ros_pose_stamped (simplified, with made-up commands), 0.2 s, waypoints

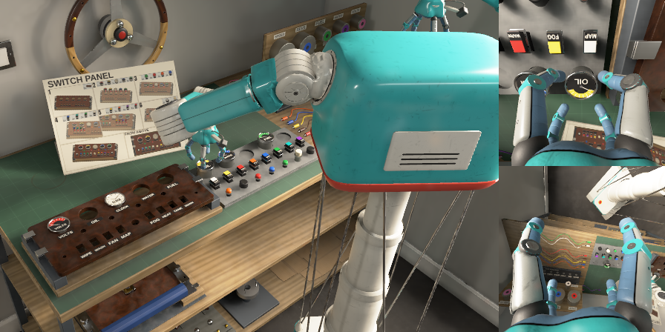R 387 -160 474, 0 0 -100, 0 100 0, 126, tips 0 -73 123, 72 0 123, 0 72 123, -72 0 123. L 349 461 79, 0 0 -100, -98 18 0, 65, tips 0 39 123, 39 0 123, 0 -39 123, -40 0 123. Base. Camera -996 509 1111, 78 -11 -62, -9 -99 6
right_pose: {position: {x: 0.3868, y: -0.1596, z: 0.4743}, orientation: {x: 0.000, y: -1.000, z: 0.000, w: 0.001}}
right_gripper: {position: 0.1261}
right_thumb: {thumb_x: 0.0000, thumb_y: -0.0726, thumb_z: 0.1232}
right_index: {index_x: 0.0724, index_y: 0.0000, index_z: 0.1233}
right_middle: {middle_x: 0.0000, middle_y: 0.0724, middle_z: 0.1233}
right_ring: {ring_x: -0.0724, ring_y: 0.0000, ring_z: 0.1233}
left_pose: {position: {x: 0.3492, y: 0.4611, z: 0.0790}, orientation: {x: 0.641, y: -0.767, z: 0.000, w: 0.003}}
left_gripper: {position: 0.0655}
left_thumb: {thumb_x: 0.0000, thumb_y: 0.0395, thumb_z: 0.1227}
left_index: {index_x: 0.0394, index_y: 0.0000, index_z: 0.1234}
left_middle: {middle_x: 0.0000, middle_y: -0.0394, middle_z: 0.1231}
left_ring: {ring_x: -0.0396, ring_y: 0.0000, ring_z: 0.1227}
base: {forward: 0.0000, left: 0.0000, turn_left: 0.000}

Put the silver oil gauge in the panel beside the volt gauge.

right_pose: {position: {x: 0.3867, y: -0.1602, z: 0.4738}, orientation: {x: 0.000, y: -1.000, z: 0.000, w: 0.001}}
left_pose: {position: {x: 0.3527, y: 0.4635, z: 0.0541}, orientation: {x: 0.645, y: -0.764, z: -0.001, w: 0.002}}
left_gripper: {position: 0.0649}
left_thumb: {thumb_x: 0.0000, thumb_y: 0.0389, thumb_z: 0.1227}
left_index: {index_x: 0.0392, index_y: 0.0000, index_z: 0.1231}
left_middle: {middle_x: 0.0000, middle_y: -0.0390, middle_z: 0.1229}
left_ring: {ring_x: -0.0399, ring_y: 0.0000, ring_z: 0.1227}
base: {forward: -0.0010, left: -0.0001, turn_left: 0.001}
